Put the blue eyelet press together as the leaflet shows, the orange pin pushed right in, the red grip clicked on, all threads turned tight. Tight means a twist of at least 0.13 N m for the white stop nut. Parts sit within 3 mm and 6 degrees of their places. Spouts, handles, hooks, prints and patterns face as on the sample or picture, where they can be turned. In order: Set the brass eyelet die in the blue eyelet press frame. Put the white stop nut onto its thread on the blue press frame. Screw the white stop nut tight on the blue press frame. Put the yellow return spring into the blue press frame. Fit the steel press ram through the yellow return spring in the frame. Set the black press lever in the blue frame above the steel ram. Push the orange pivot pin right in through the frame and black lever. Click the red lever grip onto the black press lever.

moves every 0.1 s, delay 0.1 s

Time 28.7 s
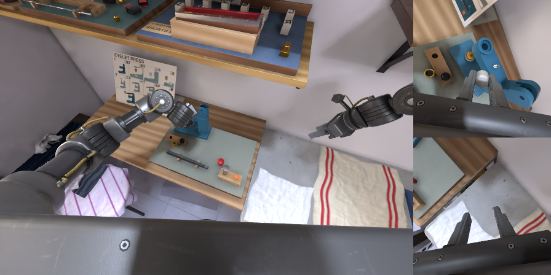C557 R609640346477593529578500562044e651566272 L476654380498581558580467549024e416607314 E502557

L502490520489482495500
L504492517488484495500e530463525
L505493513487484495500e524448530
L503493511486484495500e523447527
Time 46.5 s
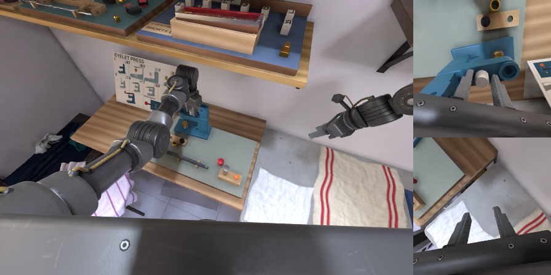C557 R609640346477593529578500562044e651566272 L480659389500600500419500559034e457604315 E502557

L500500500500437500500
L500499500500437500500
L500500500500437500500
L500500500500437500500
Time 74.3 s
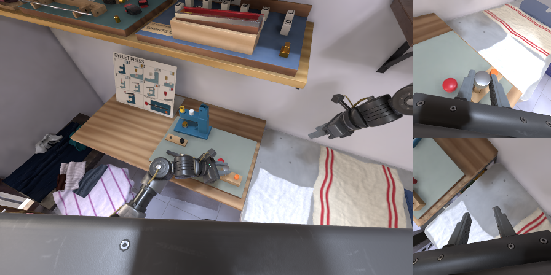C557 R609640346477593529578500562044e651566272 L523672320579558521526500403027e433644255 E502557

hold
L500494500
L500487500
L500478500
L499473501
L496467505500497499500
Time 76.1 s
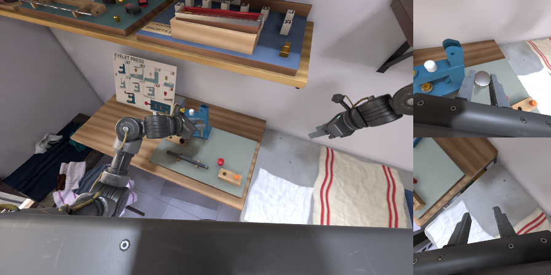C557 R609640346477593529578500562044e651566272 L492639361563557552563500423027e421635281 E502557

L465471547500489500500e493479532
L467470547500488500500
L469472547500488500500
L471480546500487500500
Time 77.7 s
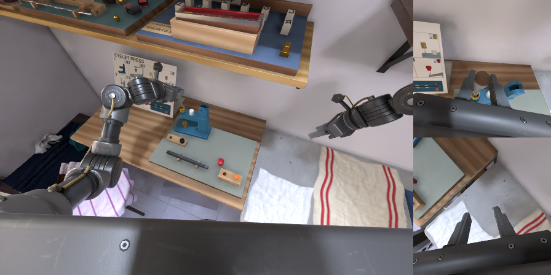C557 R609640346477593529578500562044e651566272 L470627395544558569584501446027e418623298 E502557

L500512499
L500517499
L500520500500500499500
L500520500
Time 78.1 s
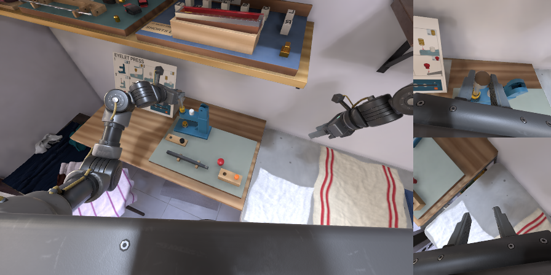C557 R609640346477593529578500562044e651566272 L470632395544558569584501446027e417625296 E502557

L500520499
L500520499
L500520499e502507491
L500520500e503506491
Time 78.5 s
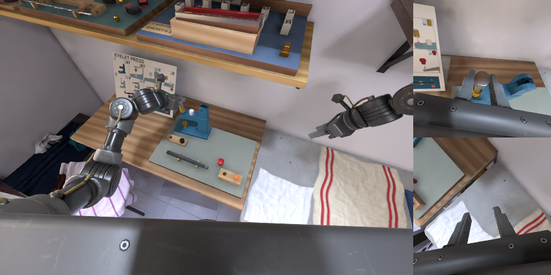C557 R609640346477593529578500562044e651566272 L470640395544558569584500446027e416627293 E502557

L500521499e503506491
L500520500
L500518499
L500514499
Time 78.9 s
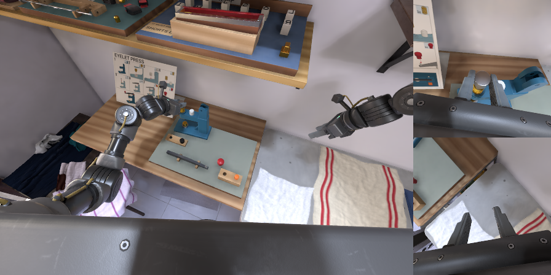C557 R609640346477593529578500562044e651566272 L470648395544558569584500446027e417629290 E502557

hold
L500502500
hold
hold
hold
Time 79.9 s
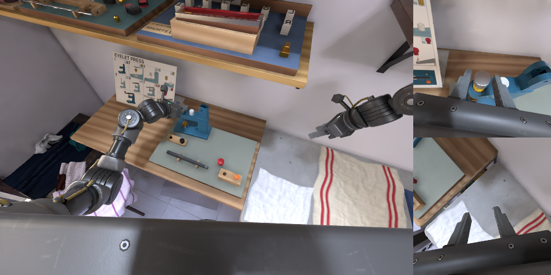C557 R609640346477593529578500562044e651566272 L470651395544557569584500446040e417630289 E502557

L495495493
L492490487500502501494
L490487480499507502500
L489488475499513504500
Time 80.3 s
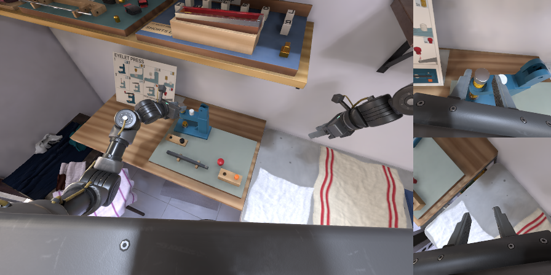C557 R609640346477593529578500562044e651566272 L468649392545558568584501445040e415630288 E502557

L490492473498517506500e478490506
L492498472498520507500e479488508
L494503471497521507500
L496508470497522507500e476485508
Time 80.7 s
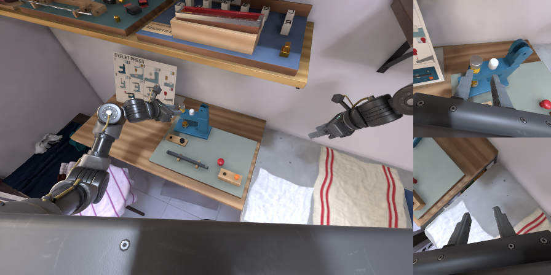C557 R609640346477593529578500562044e651566272 L465646382554563557570505429034e408627289 E502557

L497512469497522507500e471482508
L498515470497522507500e468479508
L498519470497521507500e469477509
L499521471497521507500e474477509
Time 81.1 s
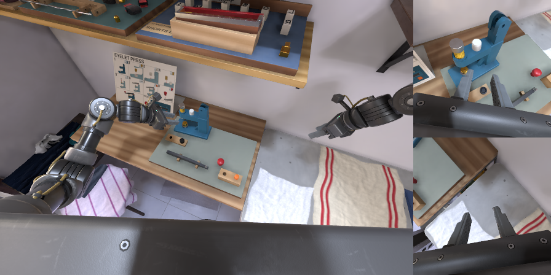C557 R609640346477593529578500562044e651566272 L464651371561569539547508412034e398621291 E502557

L500523470497521507500e478478510
L502523471498521506500e483478512
L502525471497521506500e488479514
L502525473497521507500e495483514
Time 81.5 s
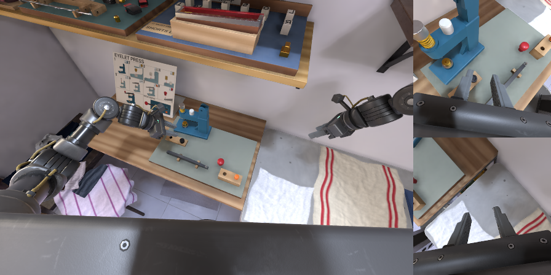C557 R609640346477593529578500562044e651566272 L464660360562576520521508403034e389613295 E502557

L502526473497521507500e503488515
L504526475498521507500e507489516
L505527476498521507500e509486519
L507528479498521507500e514484524
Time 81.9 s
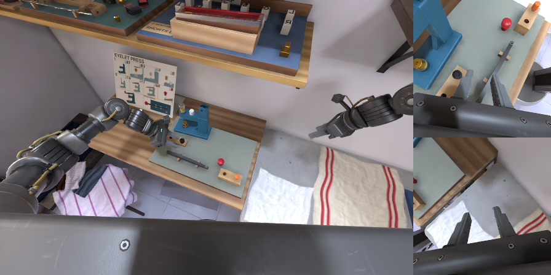C557 R609640346477593529578500562044e651566272 L465669350558581501494506400034e389608300 E502557

L508529481497521507500e521486525
L508527485498519506500e524489523
L507522489498515505500e523491519
L505514493499510504500e517493514
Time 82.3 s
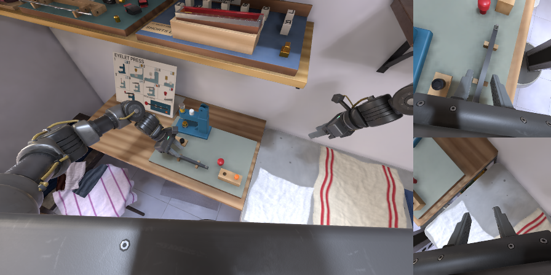C557 R609640346477593529578500562044e651566272 L468680343549586485468501405034e395603309 E502557

Le509496508
hold
hold
hold
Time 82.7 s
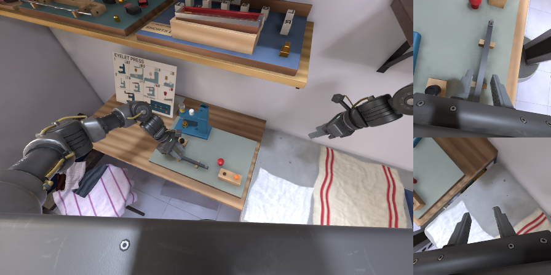C557 R609640346477593529578500562044e651566272 L469682342546587481462500407034e400601312 E502557

L503506499e502499501
L506512497e505499503
L509517496e508499504
L510517496e509500504
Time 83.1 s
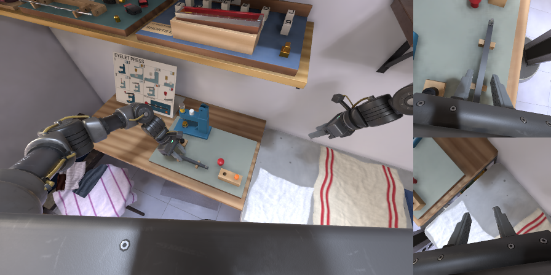C557 R609640346477593529578500562044e651566272 L470685341546587481462500407034e400601313 E502557

L510516496e509501503
L507513497e508502502
L504508498e505501501
hold
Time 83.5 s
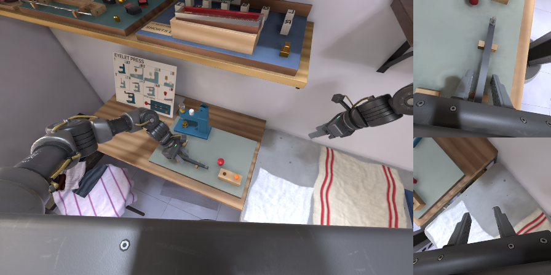C557 R609640346477593529578500562044e651566272 L473691340546587481462500407034e404601314 E502557

hold
L500499501500500500466
hold
hold
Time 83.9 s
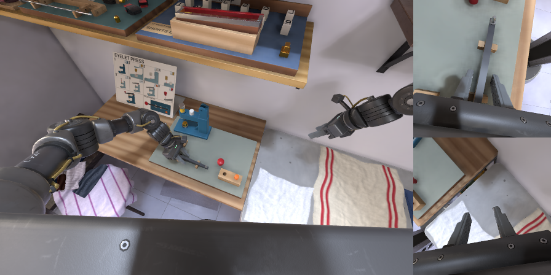C557 R609640346477593529578500562044e651566272 L474691340546587481462500407027e405601314 E502557

hold
hold
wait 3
L499494500
L499489500501499500500
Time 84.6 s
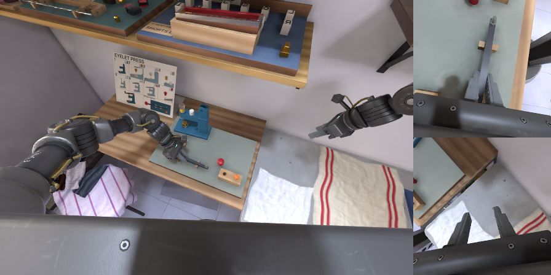C557 R609640346477593529578500562044e651566272 L474691340546587481462500407012e405601315 E502557

L499484501504494500500
L498484501507488500500
L496484502510483501500
L494485501510481501500
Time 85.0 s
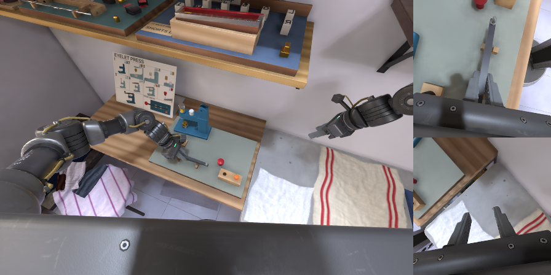C557 R609640346477593529578500562044e651566272 L473686340546588491472505404012e399600312 E502557

L493487502510480500500
L491489501510480500500
L489490502509480500500
L487490502509480500500
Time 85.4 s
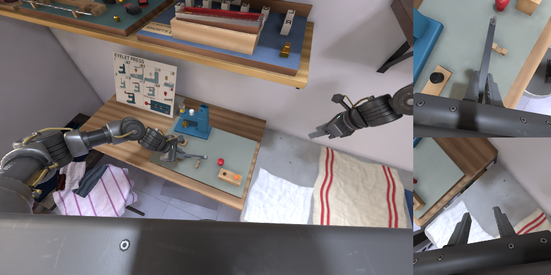C557 R609640346477593529578500562044e651566272 L470682341545588515497518402012e388602304 E502557

L486490503508480499500
L484490504508480498500
L483489506507480498500
L482488507507480497500
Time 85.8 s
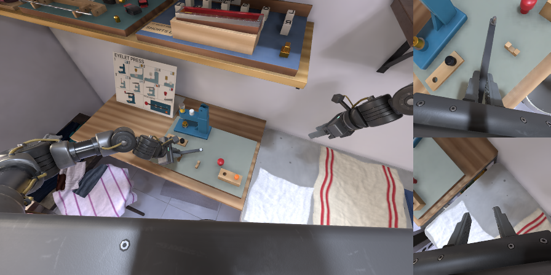C557 R609640346477593529578500562044e651566272 L465679343539585535523528407012e381604296 E502557

L482487508506479497500
L480487509506479497500
L481486512506479497500
L480485514506479496500
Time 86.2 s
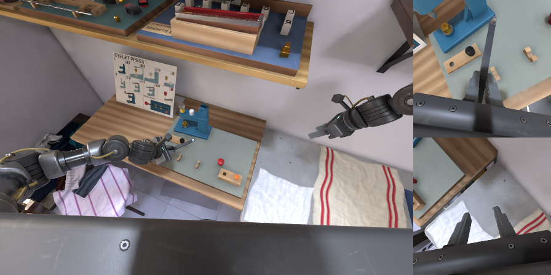C557 R609640346477593529578500562044e651566272 L458675346530581551548533419012e376605290 E502557

L481483516505479495500
L482482518504479495500
L483481520504479495500
L484481521504480495500
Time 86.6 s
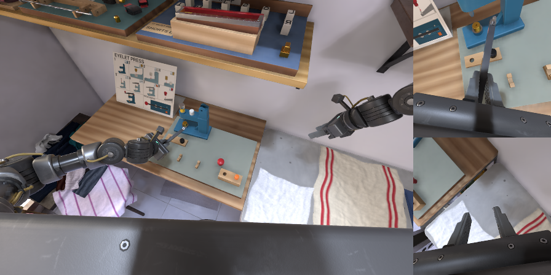C557 R609640346477593529578500562044e651566272 L450669353519576562570534437012e373606286 E502557

L485479523504480495500
L487478524504479495500
L490477525503479494500
L492478525503479494500
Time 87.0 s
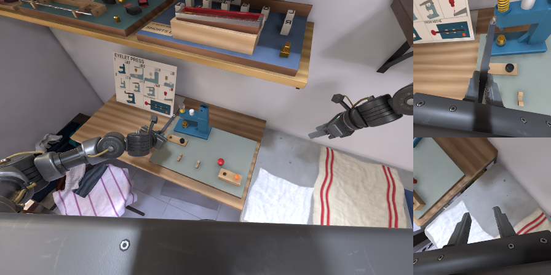C557 R609640346477593529578500562044e651566272 L445661361506572569586532460012e375607287 E502557

L494477527502479494500
L496478527502479494500
L498477526502479494500
L500479525502479494500
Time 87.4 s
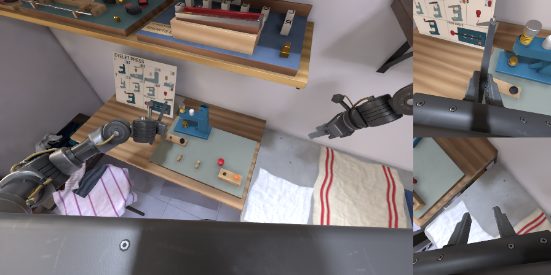C557 R609640346477593529578500562044e651566272 L443654372492570571596524486012e383612290 E502557

L503479525502479494500
L506480524501479494500
L508481522501479494500
L510483521501479493500
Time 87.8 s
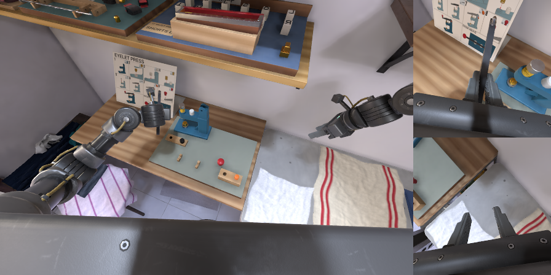C557 R609640346477593529578500562044e651566272 L444647381478571567598517514012e398619294 E502557

L511484520501480493500
L512486518500480494500
L513487516500480494500
L515489514500479494500
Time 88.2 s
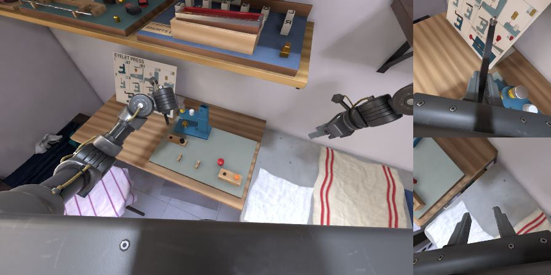C557 R609640346477593529578500562044e651566272 L447642388467573560591508540012e412618302 E502557

L516491513499479494500
L516493511499479494500
L515495509499479494500
L515497506499479494500
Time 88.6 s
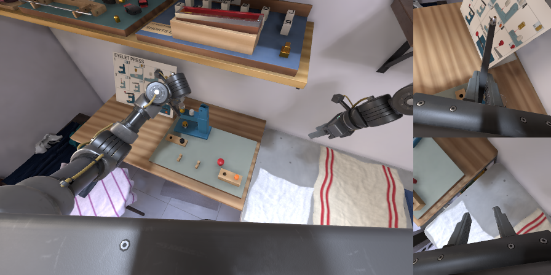C557 R609640346477593529578500562044e651566272 L453639393458577548577503563012e424613310 E502557

L514499504498480494500
L514500503497480494500
L513502502497480494500
L512504500497480494500
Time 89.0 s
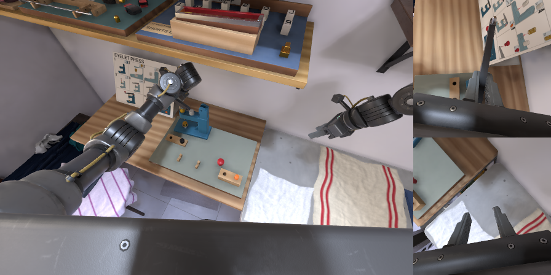C557 R609640346477593529578500562044e651566272 L458639395453582533557500582012e436607316 E502557

L511506499497480495500
L510506498497481495500
L509507497498486497500
L507507497499492498500
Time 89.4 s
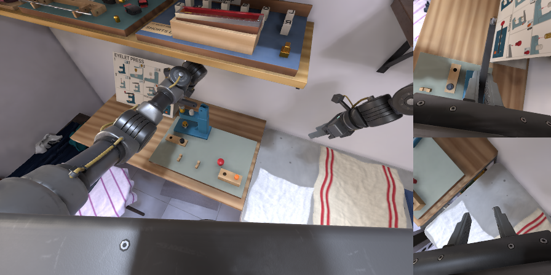C557 R609640346477593529578500562044e651566272 L462642395452586517534500594012e446600320 E502557

L504504498500497499500
hold
L500498499
hold
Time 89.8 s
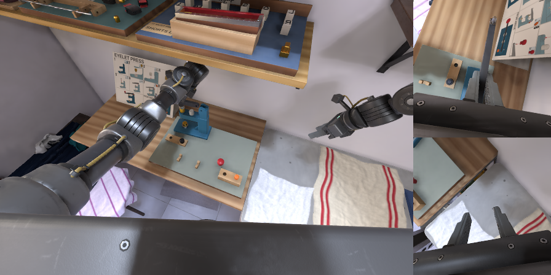C557 R609640346477593529578500562044e651566272 L463644395453587515530500595012e449598320 E502557

hold
L501499499
L502500499
L503501498
L503500498
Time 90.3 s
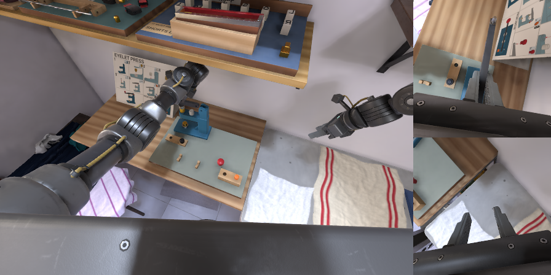C557 R609640346477593529578500562044e651566272 L464644395453587515530500595012e449599320 E502557

L504500498
hold
L503499499
L501498499
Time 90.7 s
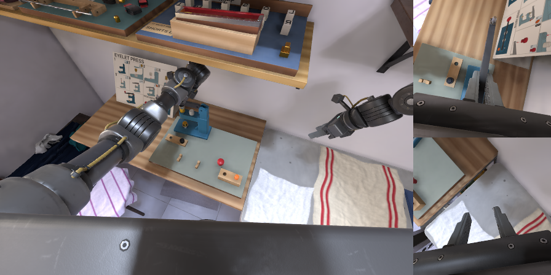C557 R609640346477593529578500562044e651566272 L465645394453587515530500595012e450599320 E502557

hold
hold
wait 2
L504499498
L507500497
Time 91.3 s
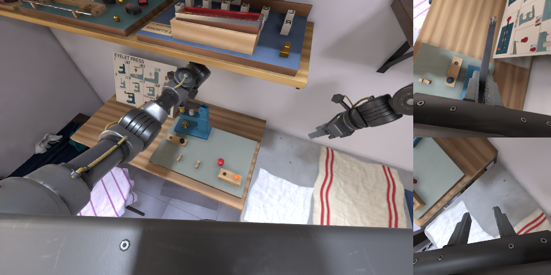C557 R609640346477593529578500562044e651566272 L465645394453587515530500595012e450599320 E502557

L511501496
L511501496
L511501496
L508501497
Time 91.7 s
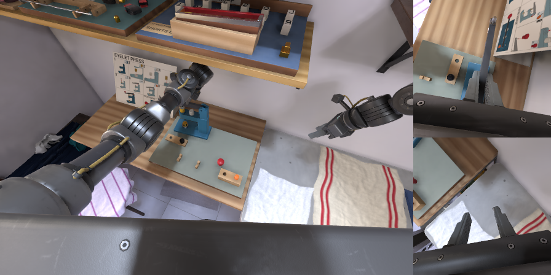C557 R609640346477593529578500562044e651566272 L468646393453587515530500595012e452599320 E502557

hold
hold
hold
L500500500500499500516
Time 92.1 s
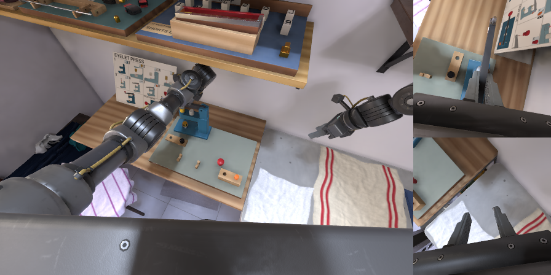C557 R609640346477593529578500562044e651566272 L470647392453587515530500595012e454598319 E502557

hold
hold
hold
L500500499
L503495498503501500500
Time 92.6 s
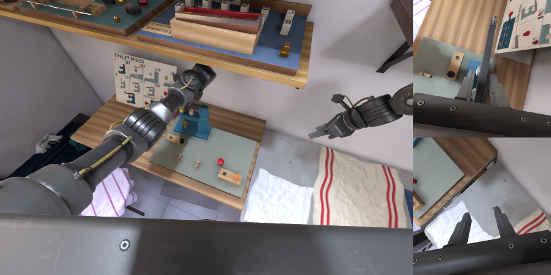C557 R609640346477593529578500562044e651566272 L470647393452587515529500596028e454598320 E502557

L505490498505501499510
L507486497507505498500
L507486496507510499500
L505488495507515500500
